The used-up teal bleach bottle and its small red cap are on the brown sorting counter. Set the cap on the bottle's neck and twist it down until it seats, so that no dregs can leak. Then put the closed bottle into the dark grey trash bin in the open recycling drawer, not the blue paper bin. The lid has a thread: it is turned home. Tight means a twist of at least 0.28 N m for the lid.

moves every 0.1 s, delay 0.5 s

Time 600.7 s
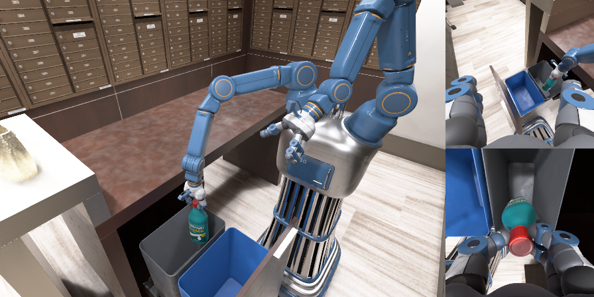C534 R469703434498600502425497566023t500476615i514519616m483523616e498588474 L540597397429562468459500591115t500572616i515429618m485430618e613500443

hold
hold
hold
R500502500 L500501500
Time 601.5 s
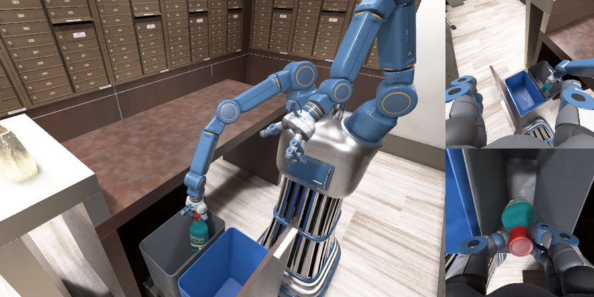C534 R469721435497600502424497565023t500476615i514519616m483523616e504608472 L540597397428562468459500591115t500572616i515429618m485430618e613500443

R501524500e503525499 L501524501e496522501
R500524500e503526499 L501524500e495523501
R499520500e501522500 L500521500e498521500
R500518500e500519500 L500519500e500520499
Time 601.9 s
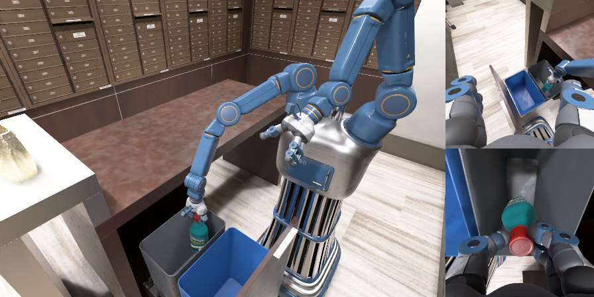C534 R469724435497600502424497565023t500476615i515519616m483523616e504611472 L540600397429562468459500591115t500572616i515429618m485430618e613503443

R501519500e500519500 L501519500e500520500
R500520500e500520500 L501520500e500520500
R500519500e499519500 L500519501e501520500
R500519500e500519500 L500519501e501520500
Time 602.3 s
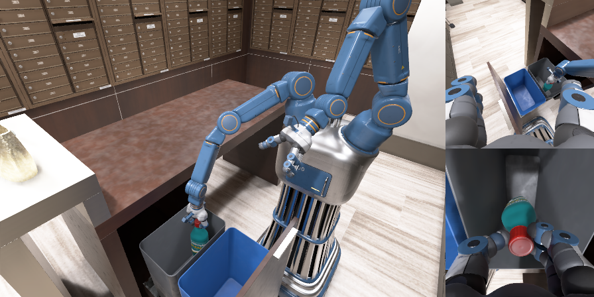C534 R469734435497600502424497565023t500476615i515519616m484523617e505622472 L540610397428562468459500591115t500572616i515429618m485430618e611512444

R500520500e500521500 L500520500e499520500
R501519500e500520500 L501520500e500520499
R500518500e499517500 L500518500e502519499
R500518500e499518500 L500518500e501520500
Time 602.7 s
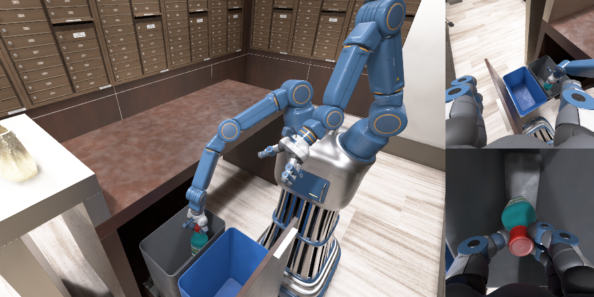C534 R469743435497600502424497565023t500476615i515519616m484523617e505631472 L540619397428562468459500591115t500572616i515429618m485430618e611521444

R500519500e500520500 L501519500e500520500
R500519501i496494497m508482489e500520500 L501520501e500520500
R500519500e500519500 L500519500e500520500
R500519500e500520500 L500519500e500520500
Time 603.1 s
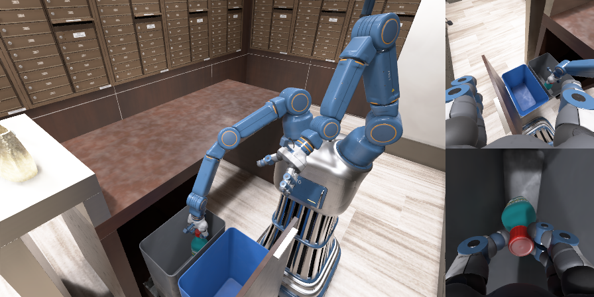C534 R469752435497600502424497565023t500476615i515519616m484523617e505640472 L540628397428562468459500591115t500572616i515429618m485430618e611530444

R500519500e500519500 L500519500e500520500
R500519500e500519500 L500519500e501520500
R500519500e500520500 L500520501e501520500
R500518500e499518501 L501518501e502519500
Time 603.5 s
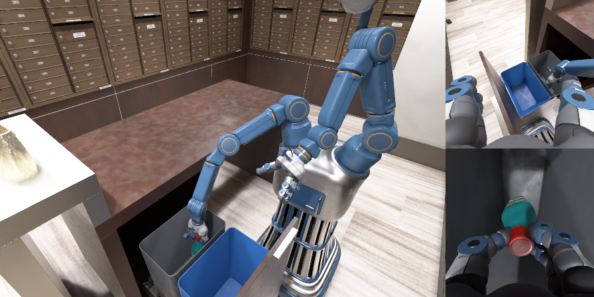C534 R469761435497600502424497565023t500476615i515519616m484523617e505648472 L540637397428562468459500591115t500572616i515429618m485430618e611539444

R500514500e497513501 L501514500e506517500
R500508500e497508501 L500509500e506512499
R500503500e499503500 Le502505500
hold
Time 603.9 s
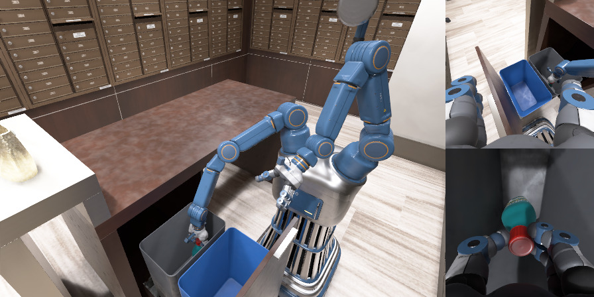C534 R469770435497600502424497565023t500476615i515519616m484524617e505657472 L540646397429562468459500591115t500572616i515429618m485430618e611548444

hold
L501501500
hold
hold
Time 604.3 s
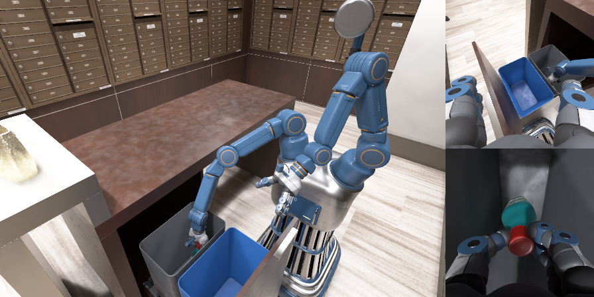C534 R469776435497600502424497565023t500476615i515519616m484524617e503663472 L540652397429562468459500591115t500572616i515429618m485430618e613555443

R500502500
R500504500
R501505501
R500505501
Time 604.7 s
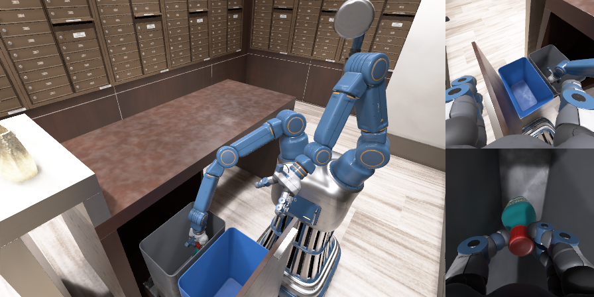C534 R469776435497600502424497565023t500476615i515519616m484524617e504663472 L540652397428562468459500591115t500572616i515429618m485430618e613555443

R500506500
R500506500
R500505500
R500505500
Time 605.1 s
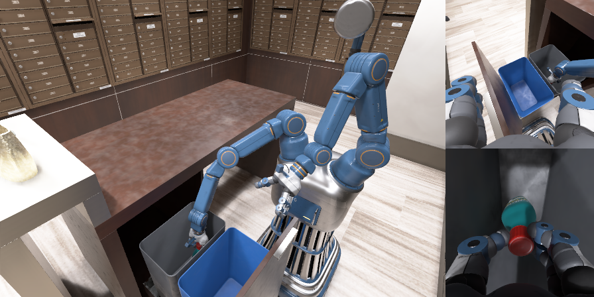C534 R469777435497600502424497565023t500476615i515519616m484524617e504665472 L540652397429562468459500591115t500572616i515429618m485430618e613555443

R501505500
R500499500
hold
R500500500
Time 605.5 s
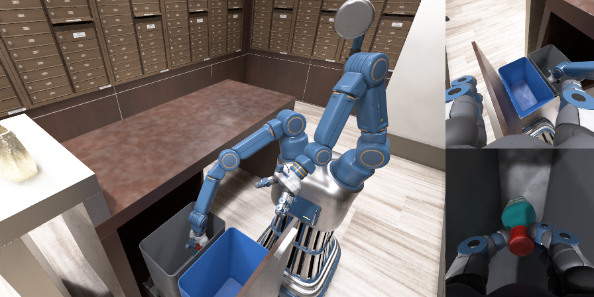C534 R469780435497600502424497565023t500476615i515519616m484524617e506668471 L540652397428562468459500591115t500572616i515429618m485430618e613555443

hold
hold
hold
Rt500510495i498496498m505486492
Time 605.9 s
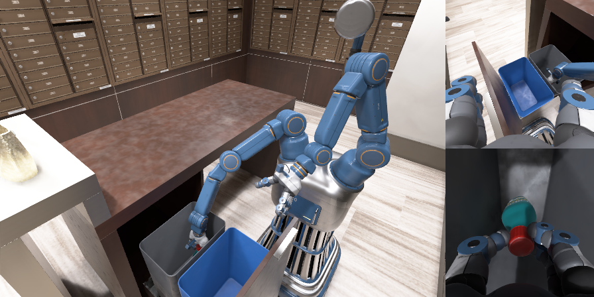C534 R469781435497600502424497565023t500476615i515519616m484524616e507669471 L541652397428562468459500591115t500572616i515429618m485430618e613555443

Rt500503499i499499500m502496499
Rt500499500i500501500m500501500
Rt500499500
Rt500498500i499502500m500501500
Rt500498500i499503500m501502500
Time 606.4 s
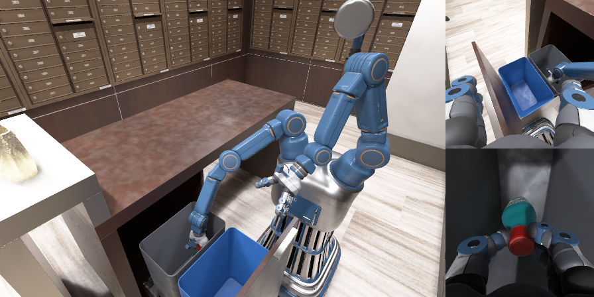C534 R469781435497600502424497565023t500476615i515519616m484524616e506669471 L540652397428562468459500591115t500572616i515429618m485430618e613555443

Rt500497500i499504500m501503500
hold
Rt500499500i500503500
Ri500504500
R500498500t500498500i500506500m500503500
R500492500t500491500i500511500m500509500
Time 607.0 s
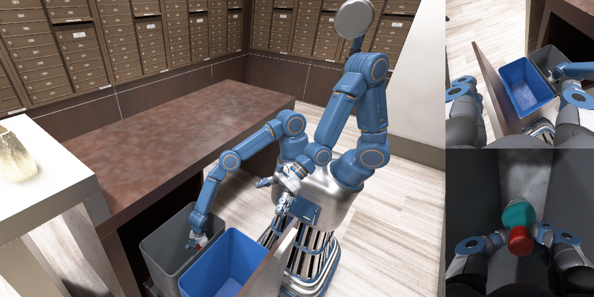C534 R469781435497600502424497565029t500473616i515522617m484526617e506669471 L540652397428562468459500591115t500572616i515429618m485430618e613555443

R500484500t500486501i500515501m500513501
R500471500499500500500
R500458500t500493500
R500447501499500502500
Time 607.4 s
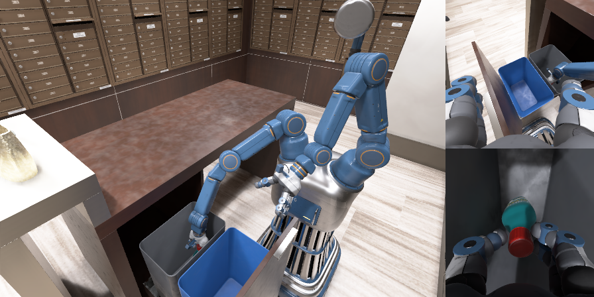C534 R469781435497600502424497565033t500471616i515525617m484528617e506669471 L540652397428562468459500591115t500572616i515429618m485430618e613555443

R501440500498500503500e487435508
R502437499497500504500t500499500
R502437499495500506500i500501500
R502437499494500508500
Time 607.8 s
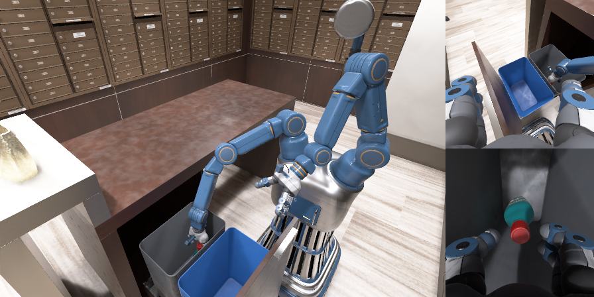C534 R469771435497600501424497565057t500459616i515538617m484539618e502659472 L540652397428562468459500591115t500572616i515429618m485430618e613555443

R503441499494500509500e516435497
R503452499494500509500e519448492
R502463499494500509500e521459488
R503468499494500508500e515468501
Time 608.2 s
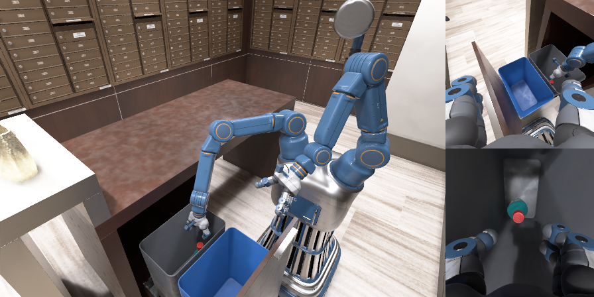C534 R469744435490599497424495565061t500457616i515541617m484541618e497631475 L540652397429562468459500591115t500572616i515429618m485430618e613555443

R505471499495500507500e500481528
R503474499494500508500e487496552
R501476499494500509500e484507557
R500481498495500507500e488512545
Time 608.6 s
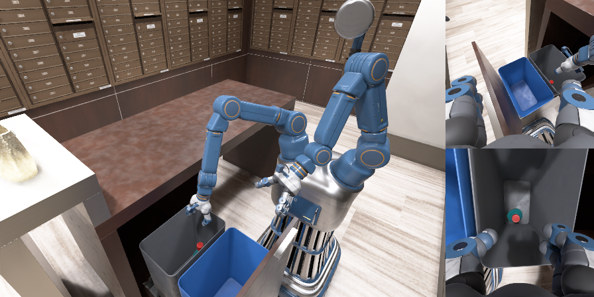C534 R470721434476596487425490565061t500457616i515541617m484541618e503603473 L540652397428562468459500591115t500572616i515429618m485430618e613555443

R500486498496500505500e493510530
R500494499e497505514
Re499502504
R500500500
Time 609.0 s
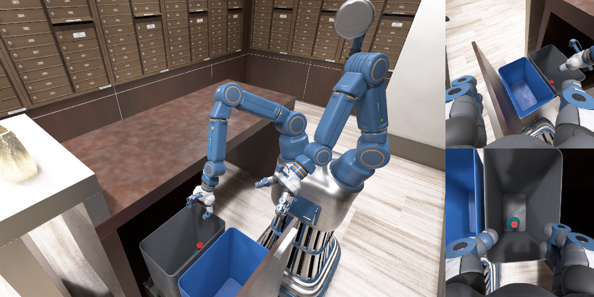C534 R472708434465591479426487566061t500457616i515541617m484541618e504594483 L540652397428562468459500591115t500572616i515429618m485430618e613555443

hold
hold
hold
hold
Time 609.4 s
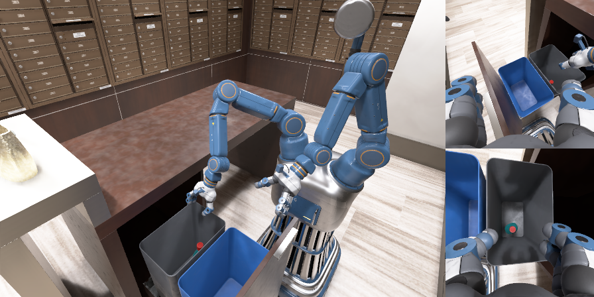C534 R472703433459588475427485567061t500457616i515541617m484541618e501597497 L540652397428562468459500591115t500572616i515429618m485430618e613555443

hold
hold
hold
hold
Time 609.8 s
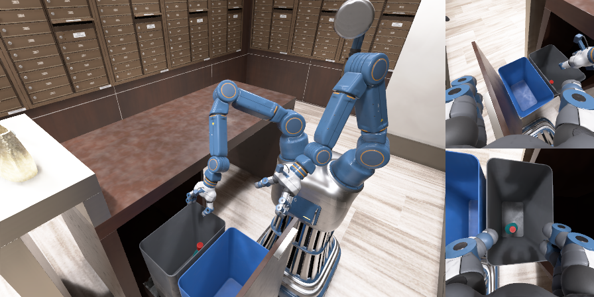C534 R472703433459588475427485567061t500457616i515541617m484541618e501598497 L540652397428562468459500591115t500572616i515429618m485430618e613555443

hold
hold
hold
hold
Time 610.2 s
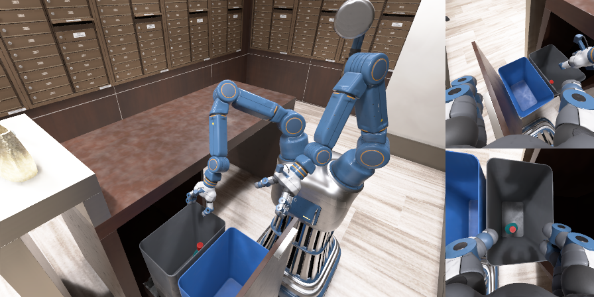C534 R472703433459588475427485567061t500457616i515541617m484541618e501598497 L540652397428562468459500591115t500572616i515429618m485430618e613555443

done
